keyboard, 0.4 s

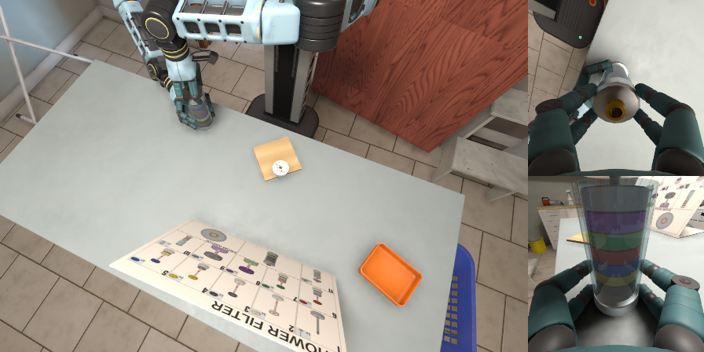R -208 693 489, 65 17 -75, -76 0 -66, 51, tips 19 -34 131, 19 34 131, -19 36 131, -19 -36 131. L -206 574 487, 0 100 0, 7 0 -100, 44, tips 19 30 130, 19 -30 131, -19 -31 131, -19 30 131. Base. Camera 725, -1 93 38, 100 1 0

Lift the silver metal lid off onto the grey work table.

R> x15 L> a1 r3 q45 x15
